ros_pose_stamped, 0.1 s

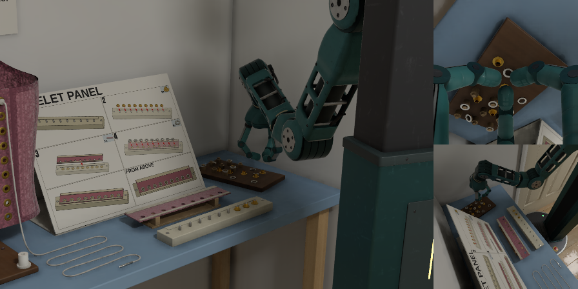R 540 -38 801, -1 0 -100, -65 76 1, 12, tips 0 -15 137, 13 7 137, -12 7 137. Base. Camera -1028 729 1391, 88 -36 -30, -37 -93 3
pose: {position: {x: 0.5405, y: -0.0381, z: 0.8008}, orientation: {x: 0.349, y: -0.937, z: -0.004, w: 0.004}}
gripper: {position: 0.0122}
thumb: {thumb_x: 0.0000, thumb_y: -0.0146, thumb_z: 0.1365}
index: {index_x: 0.0127, index_y: 0.0074, index_z: 0.1368}
middle: {middle_x: -0.0120, middle_y: 0.0070, middle_z: 0.1367}
base: {forward: 0.0000, left: 0.0000, turn_left: 0.000}

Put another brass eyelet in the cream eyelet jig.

pose: {position: {x: 0.5489, y: -0.0437, z: 0.7847}, orientation: {x: 0.340, y: -0.940, z: 0.000, w: 0.001}}
gripper: {position: 0.0123}
index: {index_x: 0.0130, index_y: 0.0072, index_z: 0.1367}
middle: {middle_x: -0.0120, middle_y: 0.0072, middle_z: 0.1366}
base: {forward: -0.0001, left: 0.0000, turn_left: 0.000}
